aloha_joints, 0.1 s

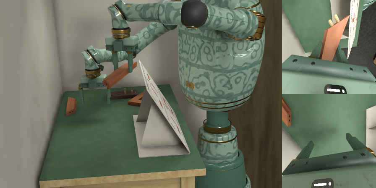R joints 45 33 -43 90 97 -128 23, 483 -250 94, -1 0 -100, -85 53 0, 106. L joints 110 18 -100 86 139 -105 144, 479 56 316, 1 0 -100, -70 72 0, 44. Torso joints 428. Base. Camera 1137 1489 765, -43 -84 -33, -88 47 -5
[1.928, 0.306, -1.746, 1.499, 2.428, -1.826, 2.505, 0.40, 0.790, 0.583, -0.749, 1.570, 1.685, -2.243, 0.406, 0.97, 0.428, 0.000, 0.000, 0.000]

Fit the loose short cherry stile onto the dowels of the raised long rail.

[1.928, 0.305, -1.747, 1.499, 2.427, -1.827, 2.505, 0.31, 0.745, 0.626, -0.643, 1.463, 1.611, -2.172, 0.121, 0.97, 0.429, 0.000, 0.000, 0.001]
